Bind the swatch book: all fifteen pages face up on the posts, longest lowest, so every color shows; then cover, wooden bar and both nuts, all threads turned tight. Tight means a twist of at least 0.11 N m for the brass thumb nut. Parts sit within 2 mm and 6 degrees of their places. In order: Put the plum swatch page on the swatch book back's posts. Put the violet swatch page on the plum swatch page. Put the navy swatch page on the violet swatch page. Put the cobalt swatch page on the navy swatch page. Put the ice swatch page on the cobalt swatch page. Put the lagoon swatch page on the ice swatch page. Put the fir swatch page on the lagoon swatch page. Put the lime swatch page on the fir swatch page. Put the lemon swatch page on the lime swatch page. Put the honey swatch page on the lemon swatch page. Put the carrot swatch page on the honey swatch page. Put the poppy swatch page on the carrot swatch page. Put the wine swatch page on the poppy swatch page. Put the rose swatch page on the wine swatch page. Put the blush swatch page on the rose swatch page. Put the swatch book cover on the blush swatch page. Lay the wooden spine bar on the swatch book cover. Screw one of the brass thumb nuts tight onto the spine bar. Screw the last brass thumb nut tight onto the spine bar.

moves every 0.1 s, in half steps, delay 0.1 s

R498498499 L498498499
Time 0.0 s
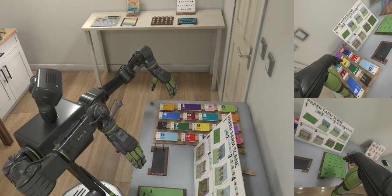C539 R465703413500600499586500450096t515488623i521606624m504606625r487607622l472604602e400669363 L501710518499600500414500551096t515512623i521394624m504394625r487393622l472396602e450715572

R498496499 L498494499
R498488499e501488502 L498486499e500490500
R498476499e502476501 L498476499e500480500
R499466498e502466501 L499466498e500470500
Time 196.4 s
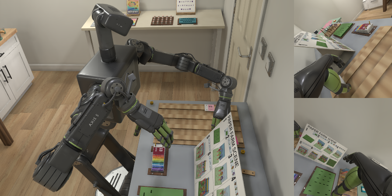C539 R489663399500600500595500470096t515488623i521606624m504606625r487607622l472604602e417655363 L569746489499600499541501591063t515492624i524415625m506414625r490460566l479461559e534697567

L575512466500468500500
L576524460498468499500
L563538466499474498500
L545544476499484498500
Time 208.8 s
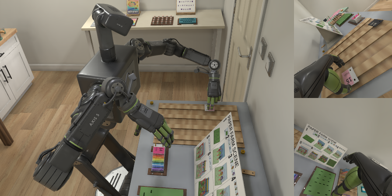C539 R489663400500600500595500470096t515488623i521606624m504606625r487607622l472604602e417655363 L570756543499600498516502599065t515493624i524413626m506413625r490460566l479461560e515690601

hold
hold
hold
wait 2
L497496497
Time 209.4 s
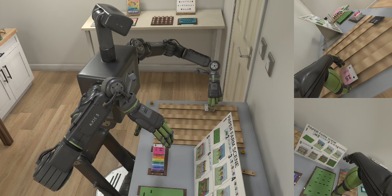C539 R489663400500600500595500470096t515488623i521606624m504606625r487607622l472604602e417655363 L571758545500600499514501599065t515493624i524413626m506413625r490460566l479461560e515690601

hold
hold
hold
L498508499500498500500
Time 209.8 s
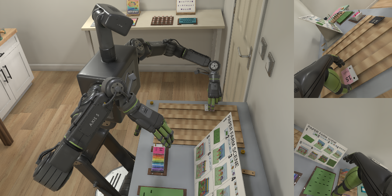C539 R489663400500600500595500470096t515488623i521606624m504606625r487607622l472604602e417655363 L571758544500600499514501599065t515493624i524413626m506413625r490460566l479461560e515690601

L498518499500496500500
L498520499
L498518499
L498512501
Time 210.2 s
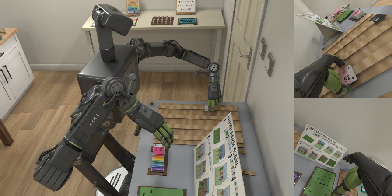C539 R489663400500600500595500470096t515488623i521606624m504606625r487607622l472604602e417655363 L571761544500600499513501599065t515493624i524413626m506413625r490460566l479461560e514692600

L498506501
hold
hold
L498498501
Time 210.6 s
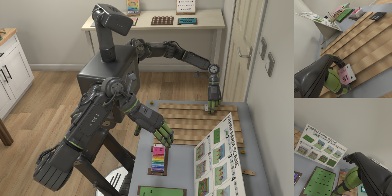C539 R489663400500600500595500470096t515488623i521606624m504606625r487607622l472604602e417655363 L571764544500600499513501599065t515493624i524413626m506413625r490460566l479461560e515693600

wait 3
L498500501
hold
L498500501
L498500501
hold
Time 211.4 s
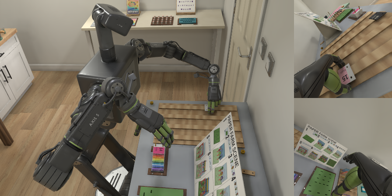C539 R489663400500600500595500470096t515488623i521606624m504606625r487607622l472604602e417655363 L571764544500600499513501599065t515493624i524413626m506413625r490460566l479461560e515693600

L500500500
L500500500
L498498501
hold
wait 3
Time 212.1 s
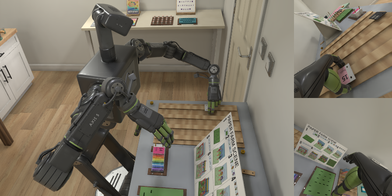C539 R489663399500600500595500470096t515488623i521606624m504606625r487607622l472604602e417655363 L571764544500600499513501599065t515493624i524413626m506413625r490460566l479461560e515693599

hold
Lt500495500i500503500m500505500
Li500504500
Lm500505500
Lt500496500i500504500m500504500
Lt500499500i500500499m500501500
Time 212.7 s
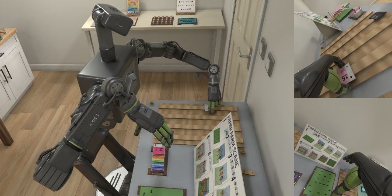C539 R489663400500600500595500470096t515488623i521606624m504606625r487607622l472604602e417655363 L571764544500600499513501599057t515490624i524417626m506418625r490460566l479461560e515693599

Lt500495500i500501500m500502500r500500499l500500499
L498498499i500501500r500500497l501500497
L498490499t500494500i500502500m500503500
L498482499r500500497
L492464494499504498500i500503500m500504499r500500497l500499498
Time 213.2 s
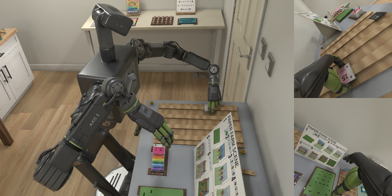C539 R489663400500600500595500470096t515488623i521606624m504606625r487607622l472604602e417655363 L571764544500600499513501599055t515488625i524418626m506418626r490460563l479461557e515693600

L483448484500510500500r500499498
L467438466500518500500r500499498l500499498
L451436450500526500500
L436446436500536500500
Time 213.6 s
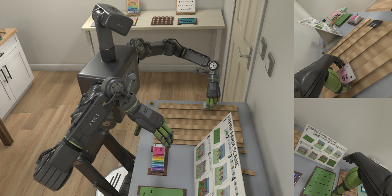C539 R489663400500600500595500470096t515488623i521606624m504606625r487607622l472604602e417655363 L567754540500600499520501598055t515489625i524419626m506419625r490459561l479460555e514689602

L427462424500542500500
L418480416499544502500
L415492415501546502500e528520462
L415498413500548500500e532524453
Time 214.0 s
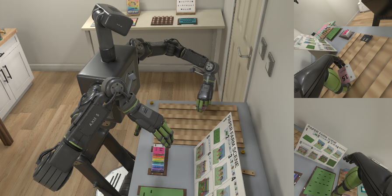C539 R489663399500600500595500470096t515488623i521606624m504606625r487607622l472604602e417655363 L552746524500600499548501588055t515489625i524419626m506419625r490459560l479460554e517690599

L415498413500548500500e534528441
L415500415501546502500
L417498414500546500500
L415498413498546501500
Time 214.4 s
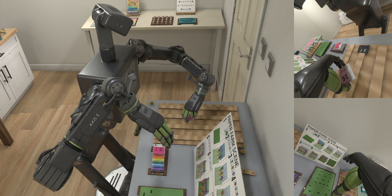C539 R489663399500600500595500470096t515488623i521606624m504606625r487607622l472604602e417655363 L534745505499600500576501565055t515489625i524419626m506419625r490459560l479460554e525696586

L415498413498546501500
L415498413500546500500
L415498415500546500500
L417504414500546500500
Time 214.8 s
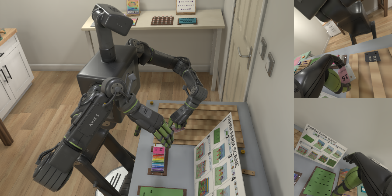C539 R489663399500600500595500470096t515488623i521606624m504606625r487607622l472604602e417655363 L515745486499600500594501535055t515489625i524419626m506419625r490459560l479460554e531703564

L418508416501546502500e501512372
L425512427500542500500e491506383
L435516438498536501500e484506400
L453516456498526501500
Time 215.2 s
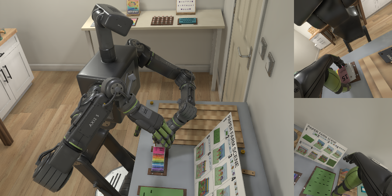C539 R489663399500600500595500470096t515488623i521606624m504606625r487607622l472604602e417655363 L498747467499600501600501501055t515489625i524419626m506419625r490459560l479460554e531706537

L471510473498514501500
L486504490498506501500
hold
L499498502500500500500
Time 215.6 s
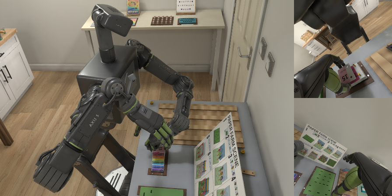C539 R489663399500600500595500470096t515488623i521606624m504606625r487607622l472604602e418654363 L490750460498600500599502487055t515489625i524419626m506419625r490459560l479460554e529707526

hold
hold
hold
hold
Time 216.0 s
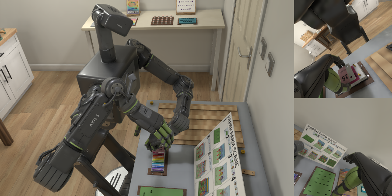C539 R489663399500600500595500470096t515488623i521606624m504606625r487607622l472604602e417655363 L490750460498600501599502487055t515489625i524419626m506419625r490459560l479460554e529707526

L499498504
hold
hold
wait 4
L501502516
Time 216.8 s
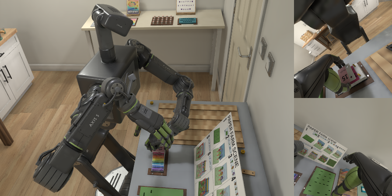C539 R489663399500600500595500470096t515488623i521606624m504606625r487607622l472604602e417655363 L491750460498600500599502487055t515489625i524419626m506419625r490459560l479460554e529707526

L501504529502500501500
L501506529
L500504521502502501500
L501504510
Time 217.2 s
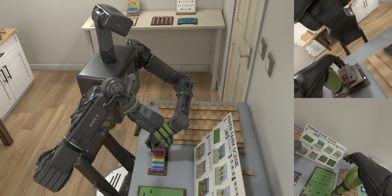C539 R489663399500600500595500470096t515488623i521606624m504606625r487607622l472604602e417655363 L491751465498600502599502488055t515489625i524419626m506419625r490459560l479460554e529707530

L499506504
hold
L499502502
L501500502
